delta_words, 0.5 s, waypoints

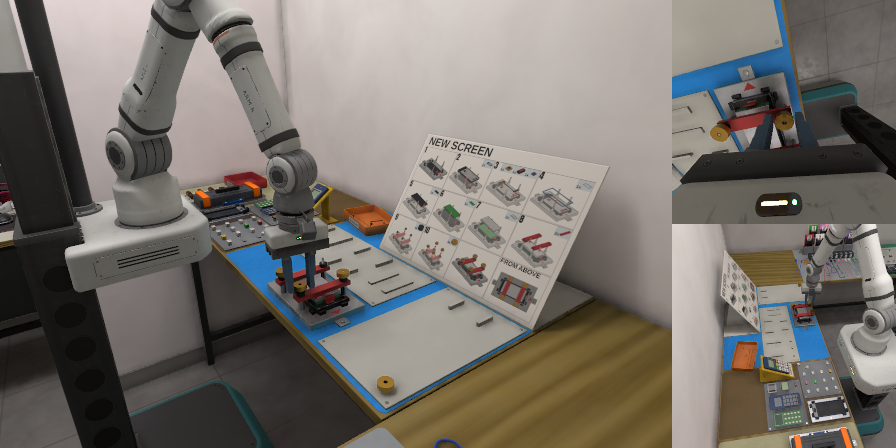R -82 413 742, 0 100 1, -91 1 -42, 31. Base. Camera 1305, -1 37 93, 100 3 0

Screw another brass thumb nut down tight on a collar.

R right 0 ccw 19 B500500500
